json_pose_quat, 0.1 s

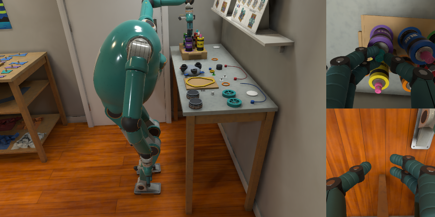R 41 -310 314, -1 -1 -100, -1 100 -1, 30, tips 0 -24 145, 12 23 147, -12 23 147. L 388 487 1009, 1 -4 -100, 0 100 -4, 4, tips 0 13 145, 12 -10 147, -12 -7 147. Base. Camera 140 -1322 1435, 1 86 -51, 100 -4 -4
{"right": {"position": [0.041, -0.310, 0.314], "rotation": [0.005, 0.003, -1.000, 0.005], "gripper": 0.030, "thumb": [0.000, -0.024, 0.145], "index": [0.012, 0.023, 0.147], "middle": [-0.012, 0.023, 0.147]}, "left": {"position": [0.388, 0.487, 1.009], "rotation": [0.005, 0.001, 1.000, -0.019], "gripper": 0.004, "thumb": [0.000, 0.013, 0.145], "index": [0.012, -0.010, 0.147], "middle": [-0.012, -0.007, 0.147]}, "base": [0.000, 0.000, 0.000]}

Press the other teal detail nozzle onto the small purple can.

{"right": {"gripper": 0.029, "thumb": [0.000, -0.024, 0.146]}, "left": {"position": [0.388, 0.487, 1.010], "gripper": 0.000, "thumb": [0.000, 0.009, 0.144], "index": [0.012, -0.006, 0.144], "middle": [-0.012, -0.005, 0.146]}}
